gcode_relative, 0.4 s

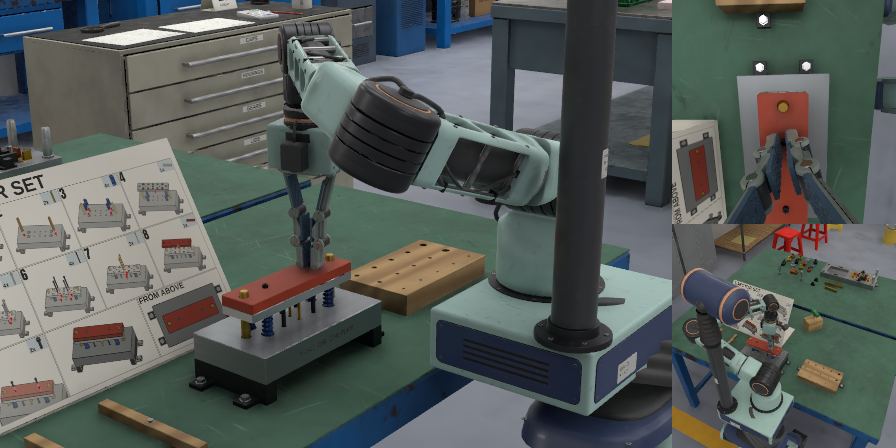R 318 134 964, 0 0 -100, -97 -24 0, 8. Base. Camera -624 1220 1484, 60 -73 -32, -77 -63 -1

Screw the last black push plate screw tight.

G91 G1 X0.1 Y0.2 Z0.0 A0.3 B0.3 C-39.0 S7.6
